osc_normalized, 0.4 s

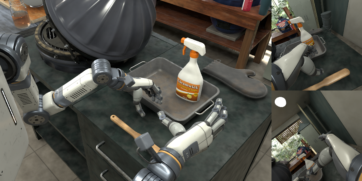R 505 98 326, 4 100 -8, 96 -1 28, 96, tips 15 -23 118, 21 117 118, 4 117 119, -13 117 115, -28 114 95. L 422 292 144, 34 -20 -92, -72 -68 -11, 62, tips 15 -8 124, 21 -85 126, 4 -86 125, -13 -86 122, -27 -88 109. Camera 383 -371 781, -1 76 -65, 100 1 0

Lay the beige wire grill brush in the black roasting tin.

[0.000, 0.000, 0.000, 0.000, 0.000, 0.000, -1.00, 0.000, 0.000, 0.000, 0.000, 0.000, 0.000, 0.000, 0.000, 0.000, 0.000, 0.000, 0.000, 0.000, 0.000, 0.000, -0.183, -0.236, -0.273, -0.008, -0.006, -0.031, -0.30, 0.000, 0.000, 0.000, 0.000, 0.000, 0.000, 0.000, 0.000, 0.000, 0.000, 0.000, 0.000, 0.000, 0.000, 0.000]
